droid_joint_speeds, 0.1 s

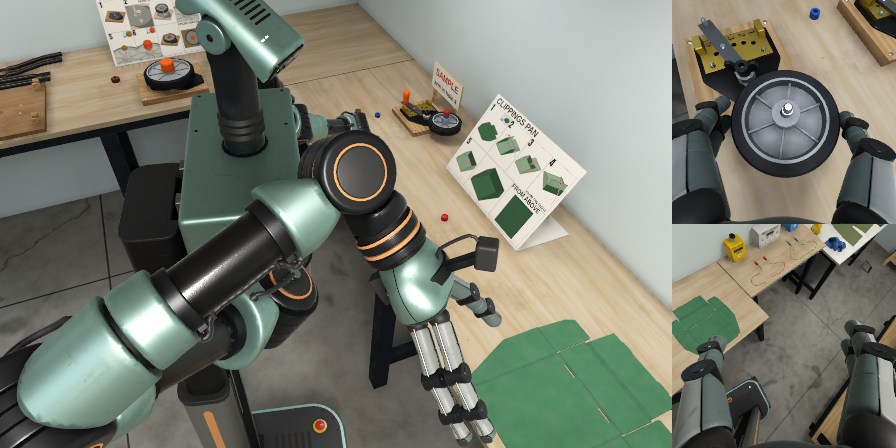R joints 55 138 137 -63 88 -40, 278 -413 1570, 52 -44 -73, -47 -86 19, 126, tips 0 -75 146, 12 74 147, -12 74 147. L joints 10 45 39 5 -38 161, 379 810 933, 15 67 -73, 98 -21 1, 119, tips 0 69 145, 12 -66 147, -12 -67 147. Torso joints 926. Base. Camera 103 -652 2032, 9 69 -71, 99 -14 0

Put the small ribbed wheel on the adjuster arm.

[-0.01, 0.03, 0.00, 0.01, -0.02, -0.01, 0.00, 0.000, 0.000, 0.000, 0.000, 0.000, 0.000, 0.000, 0.000, 0.000, 0.12, -0.06, -0.20, -0.08, 0.12, -0.02, 0.00, 0.000, 0.013, 0.005, 0.000, -0.025, 0.000, 0.000, -0.022, 0.000, 0.000, 0.000, 0.000, 0.00]
